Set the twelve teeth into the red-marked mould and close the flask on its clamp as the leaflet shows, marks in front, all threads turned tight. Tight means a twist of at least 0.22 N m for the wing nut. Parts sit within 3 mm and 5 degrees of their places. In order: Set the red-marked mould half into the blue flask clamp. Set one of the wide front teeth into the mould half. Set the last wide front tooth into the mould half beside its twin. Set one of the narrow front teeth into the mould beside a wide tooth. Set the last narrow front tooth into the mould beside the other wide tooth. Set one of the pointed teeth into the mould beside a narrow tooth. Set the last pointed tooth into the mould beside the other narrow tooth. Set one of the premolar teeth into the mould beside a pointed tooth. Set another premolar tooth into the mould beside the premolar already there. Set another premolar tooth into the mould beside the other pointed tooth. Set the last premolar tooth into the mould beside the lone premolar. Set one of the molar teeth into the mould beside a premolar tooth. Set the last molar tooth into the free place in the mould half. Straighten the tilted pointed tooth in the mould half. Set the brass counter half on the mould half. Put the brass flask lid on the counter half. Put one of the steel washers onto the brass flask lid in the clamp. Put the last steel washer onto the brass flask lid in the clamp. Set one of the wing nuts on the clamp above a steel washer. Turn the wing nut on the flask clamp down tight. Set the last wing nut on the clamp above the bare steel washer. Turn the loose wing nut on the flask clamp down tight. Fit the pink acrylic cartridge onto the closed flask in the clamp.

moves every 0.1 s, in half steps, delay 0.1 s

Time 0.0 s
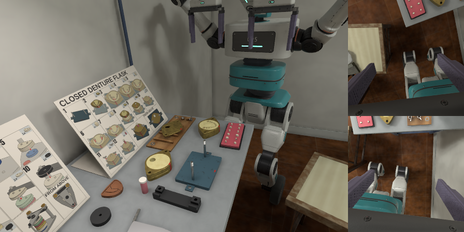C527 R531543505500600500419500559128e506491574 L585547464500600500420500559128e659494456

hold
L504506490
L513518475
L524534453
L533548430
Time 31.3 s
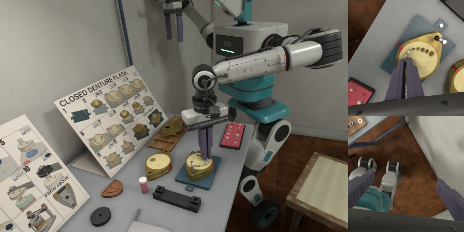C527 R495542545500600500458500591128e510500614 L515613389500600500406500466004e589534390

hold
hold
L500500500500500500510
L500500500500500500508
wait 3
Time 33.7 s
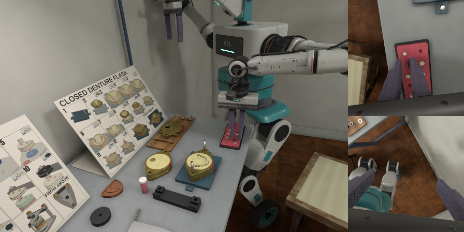C527 R495542545500600500458500591128e510500614 L547617421500600500407500537017e614541388

hold
L500508500
L500514500e498496500
L500514500
L498510500
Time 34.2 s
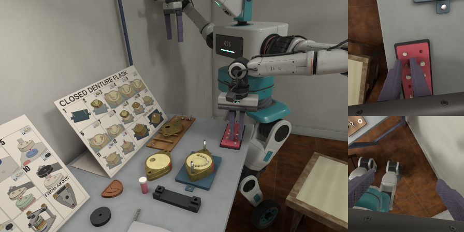C527 R495542545500600500458500591128e510500614 L547619421500600500407500537017e614541388

L500506502
hold
L500500500
L500500500500500500483
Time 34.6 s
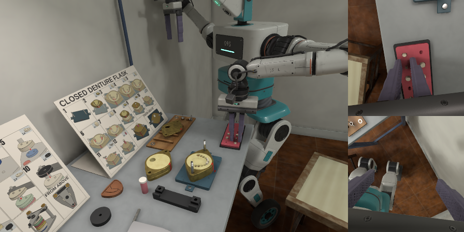C527 R495542545500600500458500591128e510500614 L547620421500600500407500537017e613541388

hold
hold
hold
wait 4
L500486498
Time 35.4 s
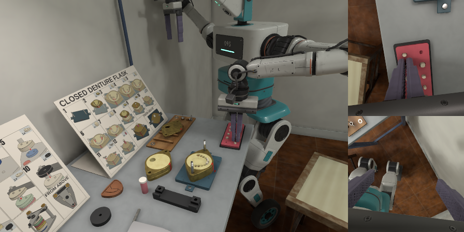C527 R495542545500600500458500591128e510500614 L547620421500600500407500537004e613541388

L496470496500502500500
L485458483500510500500
L468452464500522500500
L449460441500534500500
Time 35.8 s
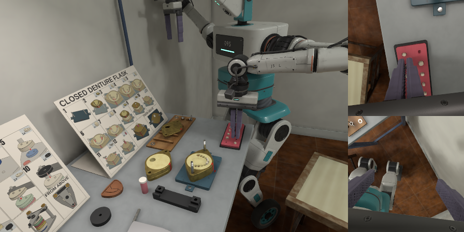C527 R495542545500600500458500591128e510500614 L543611417500600500411500545004e613539389

L434472425500544500500e460476500
L428486418498548500500e448476501
L426494416498550500500e440480503
L426500414498550500500
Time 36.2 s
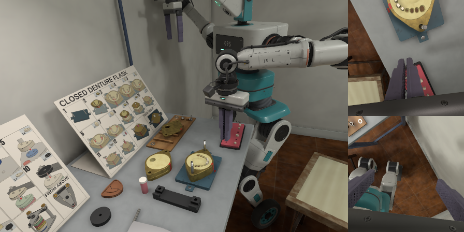C527 R495542545500600500458500591128e510500614 L528607400501600501432500573004e601534389

L426502416498550502500
L434506425498544502500
L445510437498536502500
L464514458498524502500
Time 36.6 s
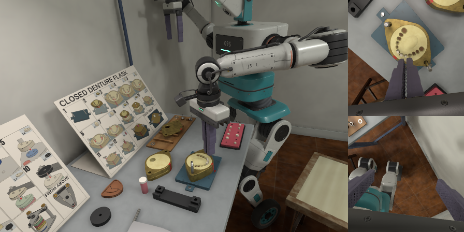C527 R495542545500600500458500591128e510500614 L513608383501600501460499591004e587534391

L481518477498514502500
L492512492
hold
L500500500
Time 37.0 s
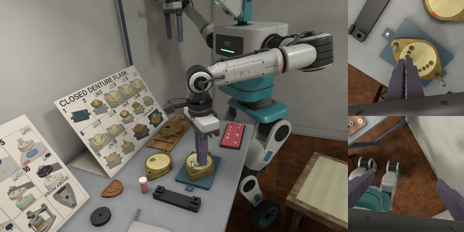C527 R495542545500600500458500591128e510500614 L511611381500600500465500594004e585535391

hold
hold
L500506500
L502510500
L502512500
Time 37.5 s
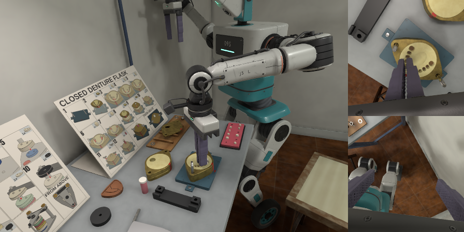C527 R495542545500600500458500591128e510500614 L511612381500600500465500594004e585536391

L500510500
hold
L500502500
Le500492502
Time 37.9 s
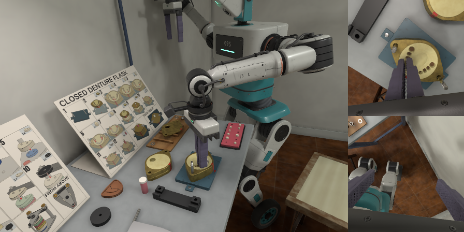C527 R495542545500600500458500591128e510500614 L511613381500600500465500594004e585536391

L500502500500502500500
hold
hold
L500500500500500500510
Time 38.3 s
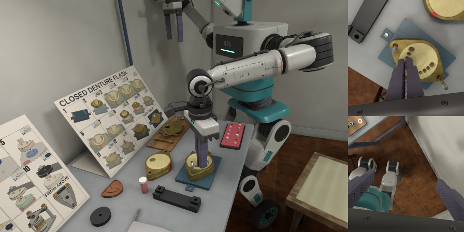C527 R495542545500600500458500591128e510500614 L511613381500600500466500594004e584535391

L500500500500500500508
hold
hold
L500496500
L502482502
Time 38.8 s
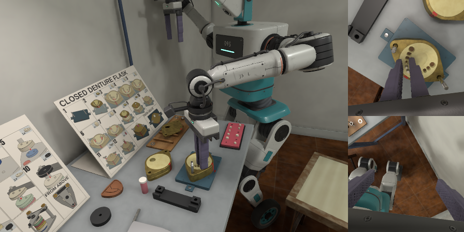C527 R495542545500600500458500591128e510500614 L511613381500600500466500594012e584535391

L506466508500496500505
L519454529500486500500
L531450554500476500500
L544458578500468500500
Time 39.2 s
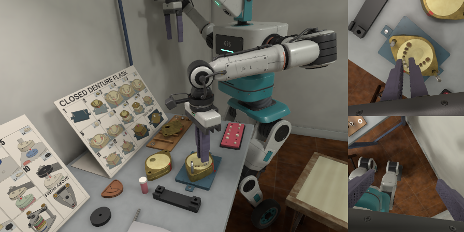C527 R495542545500600500458500591128e510500614 L514604387499600500457500590017e590532391

L555472595500460500500e550486496
L559486599500456498500e546490498
L561496601502456498500e536496500
L561504603502456498500e530498499
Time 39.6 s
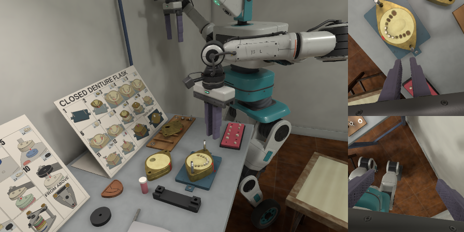C527 R495543545500600500458500591128e510500614 L525600406499600499434500575017e600530390

L559510603502456498500e522498499
L559524599502458498500e510498500
L556540593502460498500
L542556574504470500500
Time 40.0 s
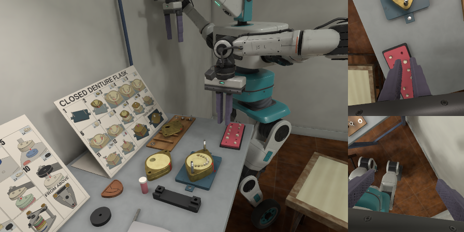C527 R495542545500600500458500591128e510500614 L540604430500600499411500546017e603530390

L528566549504480500500
L515556525502488498500
L506540508
L500520502
